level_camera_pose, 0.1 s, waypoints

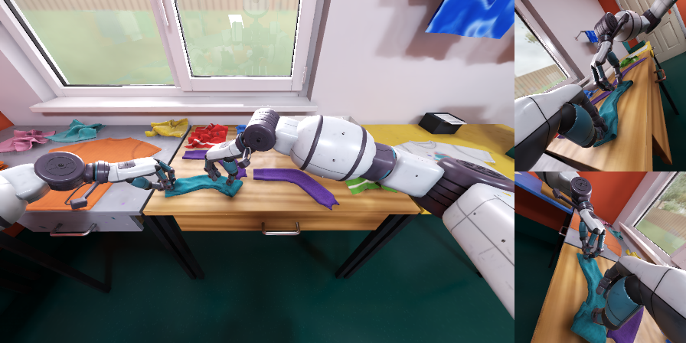R -123 417 429, -11 99 5, -91 -12 41, 31, tips 21 32 153, 30 84 154, 6 84 154. L -311 440 414, 34 91 25, -75 42 -51, 0, tips 18 -52 152, 30 -60 154, 6 -64 153. Base. Head 0 42. Camera 1223, 0 67 74, 100 0 0
R469604357489599505409488541031t500500500i500500500m500500500 L422610354534591525425542449000t500500500i500500500m500500500 B500500500 E500500

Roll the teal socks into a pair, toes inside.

R471604357489599505409488539032t500500499 L422611354533591525425541448001t504490497i499507497m500501500 E498501
